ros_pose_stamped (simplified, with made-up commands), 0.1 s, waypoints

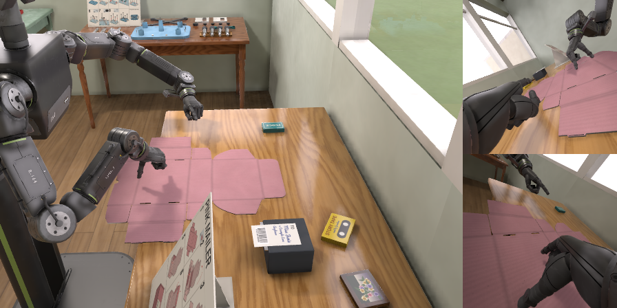R 369 11 819, -10 16 -98, 79 61 2, 59, tips 13 -10 103, 13 85 105, 5 37 62, -9 34 55, -18 33 50. L 479 286 834, 2 -50 -87, -42 78 -46, 0, tips 22 -70 73, 23 -120 82, 5 -34 54, -8 -32 49, -20 -31 46. Base. Camera 599 -1099 1567, 2 85 -53, 100 -3 -1
right_pose: {position: {x: 0.3686, y: 0.0110, z: 0.8186}, orientation: {x: -0.437, y: -0.894, z: -0.049, w: 0.082}}
right_gripper: {position: 0.0590}
right_thumb: {thumb_x: 0.0128, thumb_y: -0.0104, thumb_z: 0.1032}
right_index: {index_x: 0.0126, index_y: 0.0855, index_z: 0.1049}
right_middle: {middle_x: 0.0051, middle_y: 0.0369, middle_z: 0.0622}
right_ring: {ring_x: -0.0087, ring_y: 0.0341, ring_z: 0.0553}
right_little: {little_x: -0.0183, little_y: 0.0326, little_z: 0.0502}
left_pose: {position: {x: 0.4787, y: 0.2862, z: 0.8344}, orientation: {x: 0.213, y: -0.943, z: 0.253, w: 0.045}}
left_gripper: {position: 0.0000}
left_thumb: {thumb_x: 0.0224, thumb_y: -0.0699, thumb_z: 0.0734}
left_index: {index_x: 0.0228, index_y: -0.1204, index_z: 0.0816}
left_middle: {middle_x: 0.0049, middle_y: -0.0341, middle_z: 0.0538}
left_ring: {ring_x: -0.0084, ring_y: -0.0319, ring_z: 0.0492}
left_little: {little_x: -0.0199, little_y: -0.0313, little_z: 0.0456}
base: {forward: 0.0000, left: 0.0000, turn_left: 0.000}

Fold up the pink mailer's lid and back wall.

right_pose: {position: {x: 0.3736, y: 0.0296, z: 0.7955}, orientation: {x: -0.469, y: -0.877, z: -0.049, w: 0.090}}
right_gripper: {position: 0.0587}
right_thumb: {thumb_x: 0.0131, thumb_y: -0.0101, thumb_z: 0.1032}
right_index: {index_x: 0.0126, index_y: 0.0881, index_z: 0.1041}
right_middle: {middle_x: 0.0051, middle_y: 0.0369, middle_z: 0.0621}
right_ring: {ring_x: -0.0087, ring_y: 0.0341, ring_z: 0.0551}
right_little: {little_x: -0.0180, little_y: 0.0327, little_z: 0.0505}
left_pose: {position: {x: 0.5311, y: 0.2681, z: 0.8007}, orientation: {x: 0.214, y: -0.925, z: 0.299, w: 0.100}}
left_thumb: {thumb_x: 0.0230, thumb_y: -0.0700, thumb_z: 0.0733}
left_index: {index_x: 0.0221, index_y: -0.1195, index_z: 0.0821}
left_middle: {middle_x: 0.0049, middle_y: -0.0327, middle_z: 0.0543}
left_ring: {ring_x: -0.0087, ring_y: -0.0317, ring_z: 0.0497}
left_little: {little_x: -0.0199, little_y: -0.0308, little_z: 0.0461}
base: {forward: 0.0000, left: -0.0001, turn_left: 0.000}
